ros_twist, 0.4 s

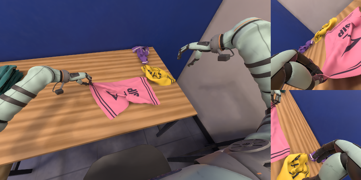R 458 -362 1065, 15 9 -99, 85 49 17, 46, tips 12 10 105, 18 68 105, 3 69 105. L 570 135 896, 11 -24 -96, -39 88 -27, 0, tips 13 -37 102, 17 -46 105, 3 -44 104. Base. Head -15 45. Camera 147 -22 1339, 57 -18 -80, -26 -97 4

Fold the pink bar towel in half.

right_twist: {linear: {x: 0.000, y: 0.000, z: 0.000}, angular: {x: 0.00, y: 0.00, z: 0.00}}
right_gripper: {position: 0.046}
right_thumb: {thumb_x: 0.000, thumb_y: 0.000, thumb_z: 0.000}
right_index: {index_x: 0.000, index_y: 0.000, index_z: 0.000}
right_middle: {middle_x: 0.000, middle_y: 0.000, middle_z: 0.000}
left_twist: {linear: {x: -0.005, y: 0.029, z: -0.004}, angular: {x: 0.00, y: 0.00, z: 0.04}}
left_gripper: {position: 0.000}
left_thumb: {thumb_x: 0.000, thumb_y: 0.000, thumb_z: 0.000}
left_index: {index_x: 0.000, index_y: 0.000, index_z: 0.000}
left_middle: {middle_x: 0.000, middle_y: 0.000, middle_z: 0.000}
cmd_vel: {linear: {x: 0.000, y: 0.000}, angular: {z: 0.000}}
head: {pan: 0.00, tilt: 0.00}
